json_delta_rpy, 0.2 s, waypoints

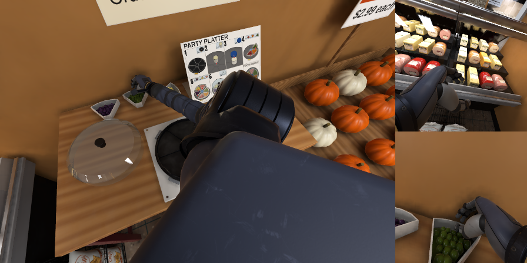R 639 -547 897, 64 3 -77, 60 -64 48, 10, tips 15 33 124, 24 60 126, 7 57 124, -10 40 66, -22 39 59. L 493 378 1046, 70 -33 -63, -42 -91 1, 52, tips 15 -13 124, 24 -80 125, 6 -80 125, -10 -40 66, -22 -39 60. Base. Head -68 58. Camera 68 -54 1531, 21 -49 -85, -92 -38 0

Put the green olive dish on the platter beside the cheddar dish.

{"right": {"position": {"x": 6.6, "y": -1.8, "z": -13.5}, "rotation": {"roll": 4.9, "pitch": 3.8, "yaw": 1.2}, "grip": 0.19, "thumb": {"thumb_x": -0.1, "thumb_y": -0.3, "thumb_z": 0.0}, "middle": {"middle_x": -2.5, "middle_y": 15.6, "middle_z": 3.0}, "ring": {"ring_x": -0.1, "ring_y": 0.0, "ring_z": -0.1}, "little": {"little_x": 0.2, "little_y": 0.0, "little_z": -0.1}}, "left": {"position": {"x": -0.2, "y": 0.3, "z": -0.5}, "thumb": {"thumb_x": 0.1, "thumb_y": 0.6, "thumb_z": 0.0}, "index": {"index_x": 0.0, "index_y": -0.6, "index_z": 0.0}, "middle": {"middle_x": 0.6, "middle_y": -0.1, "middle_z": 0.0}, "ring": {"ring_x": -0.3, "ring_y": 0.1, "ring_z": 0.6}, "little": {"little_x": 0.2, "little_y": 0.0, "little_z": 0.1}}, "base": {"forward": 0.1, "left": 0.0, "turn_left": 0.0}, "head": {"pan": 0.1, "tilt": 0.0}}
